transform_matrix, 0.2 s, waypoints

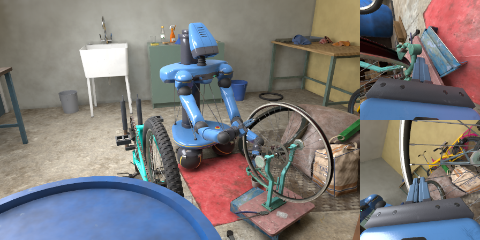R 706 -161 613, 8 97 24, 81 7 -58, 5. L 701 -98 239, 41 -73 -54, -27 47 -84, 0. Base. Camera 1730 -1417 1270, -76 53 -38, 58 81 -2
right matrix: 0.574 0.815 0.083 0.706 -0.244 0.073 0.967 -0.161 0.782 -0.576 0.241 0.613; gripper: 0.005
left matrix: -0.870 -0.267 0.415 0.701 -0.494 0.472 -0.730 -0.098 -0.001 -0.840 -0.543 0.239; gripper: 0.000
base: 0.000 0.000 0.000

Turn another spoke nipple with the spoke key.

right matrix: 0.578 0.815 -0.040 0.711 -0.030 0.070 0.997 -0.160 0.816 -0.575 0.065 0.619; gripper: 0.000
left matrix: -0.870 -0.267 0.416 0.701 -0.494 0.471 -0.731 -0.098 -0.001 -0.841 -0.541 0.240
